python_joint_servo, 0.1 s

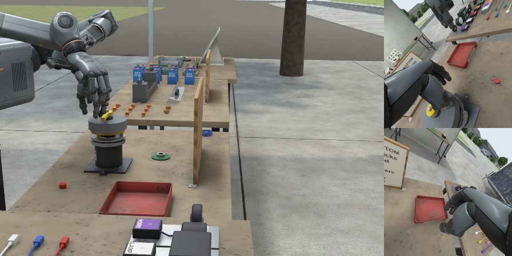R joints 126 68 -119 100 88 -57 70, 672 -224 292, 1 0 -100, 97 -25 0, 33, tips 17 22 123, 26 71 125, 6 72 125, -13 41 67. L joints 108 45 -92 114 68 -66 89, 547 -79 212, 1 -1 -100, -98 21 -1, 44, tips 16 -17 124, 26 -77 125, 6 -77 125, -13 -40 66. Torso joints 542. Base. Camera 1490 -1343 591, -40 87 -27, 91 42 1
right.servo_j([2.205, 1.194, -2.082, 1.751, 1.544, -1.003, 1.230])
right.gripper.move(0.033)
right.move_thumb(0.017, 0.022, 0.123)
right.move_index(0.026, 0.071, 0.125)
right.move_middle(0.006, 0.072, 0.125)
right.move_ring(-0.013, 0.041, 0.067)
left.servo_j([1.882, 0.786, -1.602, 1.993, 1.195, -1.150, 1.547])
left.gripper.move(0.044)
left.move_thumb(0.016, -0.017, 0.124)
left.move_index(0.026, -0.077, 0.125)
left.move_middle(0.006, -0.077, 0.125)
left.move_ring(-0.013, -0.040, 0.066)
torso.move(0.542)
base.move(0.000, 0.000, 0.000)

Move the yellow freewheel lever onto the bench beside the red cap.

right.move_thumb(0.017, 0.022, 0.124)
right.move_index(0.025, 0.071, 0.125)
right.move_middle(0.006, 0.071, 0.125)
right.move_ring(-0.013, 0.041, 0.066)
left.servo_j([1.915, 0.823, -1.584, 2.007, 1.252, -1.256, 1.627])
left.move_thumb(0.016, -0.016, 0.124)
